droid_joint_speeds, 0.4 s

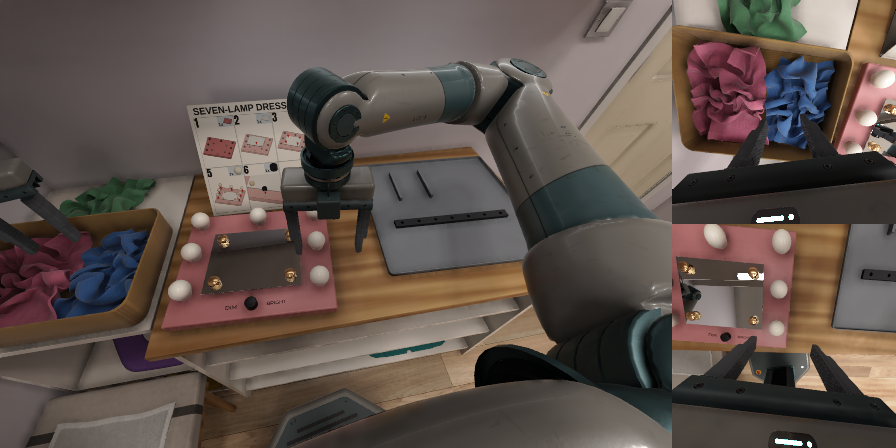R joints 91 32 -77 135 -80 98 -59, 405 -105 177, 1 1 -100, -28 -96 -1, 100. L joints 82 57 -70 96 87 -103 44, 611 413 156, 0 0 -100, 12 -99 0, 60. Torso joints 650. Base. Head -19 49. Camera 129 -24 572, 62 -21 -76, -33 -95 0

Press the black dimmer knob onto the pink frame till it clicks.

[0.08, 0.57, 0.12, 0.10, 0.19, 0.07, -0.43, 0.22, 0.01, 0.00, 0.00, -0.01, 0.01, -0.01, 0.00, 0.53, -0.006, 0.000, 0.000, 0.000, 0.00, 0.00]
